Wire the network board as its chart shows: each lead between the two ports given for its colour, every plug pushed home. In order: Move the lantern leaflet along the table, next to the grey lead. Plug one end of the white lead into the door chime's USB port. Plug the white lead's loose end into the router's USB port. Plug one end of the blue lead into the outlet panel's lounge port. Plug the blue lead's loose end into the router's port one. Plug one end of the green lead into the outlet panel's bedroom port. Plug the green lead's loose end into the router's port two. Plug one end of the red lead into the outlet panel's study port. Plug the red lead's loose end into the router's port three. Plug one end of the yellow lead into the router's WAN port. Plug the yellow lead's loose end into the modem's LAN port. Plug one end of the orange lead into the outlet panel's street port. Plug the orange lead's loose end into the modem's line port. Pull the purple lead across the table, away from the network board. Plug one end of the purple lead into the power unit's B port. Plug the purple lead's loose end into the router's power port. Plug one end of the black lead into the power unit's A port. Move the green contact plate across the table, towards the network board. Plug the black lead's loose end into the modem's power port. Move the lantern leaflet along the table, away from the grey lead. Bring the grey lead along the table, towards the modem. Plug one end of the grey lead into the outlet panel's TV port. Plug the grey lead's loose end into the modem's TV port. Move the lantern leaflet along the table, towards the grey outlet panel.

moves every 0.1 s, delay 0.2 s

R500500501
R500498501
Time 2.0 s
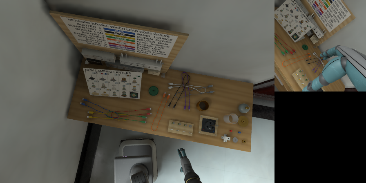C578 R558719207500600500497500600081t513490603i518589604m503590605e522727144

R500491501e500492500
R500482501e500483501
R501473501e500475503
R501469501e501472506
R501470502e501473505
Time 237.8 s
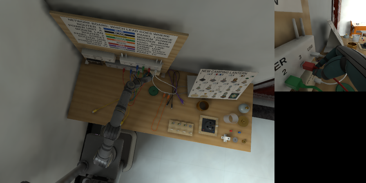C578 R526790345519564574598494481000t512531605i514546606m506537562e467740244

Rt502518494i503484493
Rt502520493i503483493m500500497
Rt503522492i504482492m500500497
hold
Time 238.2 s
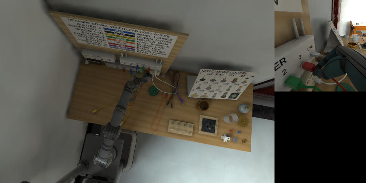C578 R527790346519564574598494481000t512531605i514541605m506537560e467740244

Rm500500497
R500500502
R500500504
R499500506m500500498
R499500508
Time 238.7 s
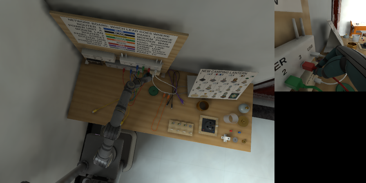C578 R527790346519564574598493481000t511533605i514541605m506537556e467740244

R499501510
R499501511m500501498
R498501512
R498501513
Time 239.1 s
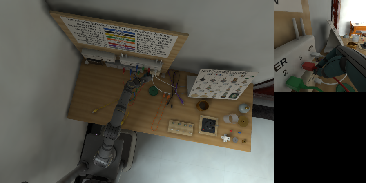C578 R527790346519565574598494480000t511534605i514540605m506537554e468741244

R498501511
hold
hold
hold
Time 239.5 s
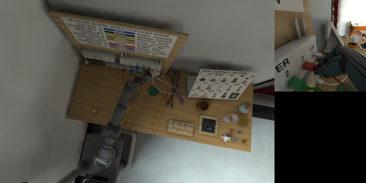C578 R527790347520565574598493480000t510534604i514541605m506538552e468743246

hold
hold
hold
hold
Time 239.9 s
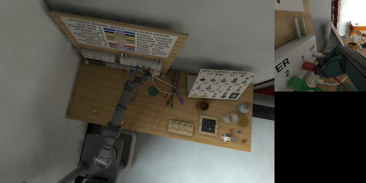C578 R527791347520565574598493480000t510534604i514541605m506538552e468743246

hold
R499500505500499500500
R501500501500500500500t504515494i502487494m500499502
R502500500t503502498i500500499m500499505
R502500499t503489500i499513501m500499506
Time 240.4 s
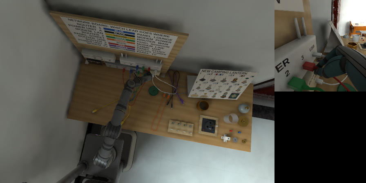C578 R527791347520565574598493480000t510535604i514541605m506538552e468743246

R500496492t502486500i498517500m500499507
R498492482t502487500i498519500m500500505
R495485468i498512500m500500504
R493480458t500498500i499503500
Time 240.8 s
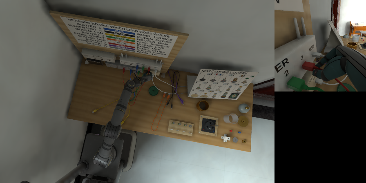C578 R527790347520565574598493480003t512527604i514549605m506537559e468741245

R491477453i500498500
R492477454
R494484467i500498500
hold
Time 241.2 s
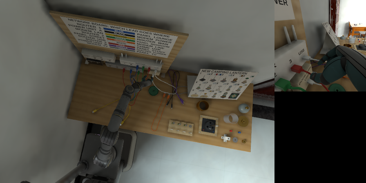C578 R525785335520564574598493480015t513520604i512559605m506536562e464731235

hold
hold
hold
hold
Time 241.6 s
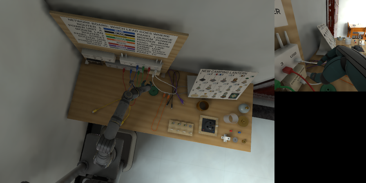C578 R523781327520564574598493480014t513521604i513558605m506536562e462726228

R496495484499497500500
R491491471499493499500
R486491474498486498500
R484495492497481497500
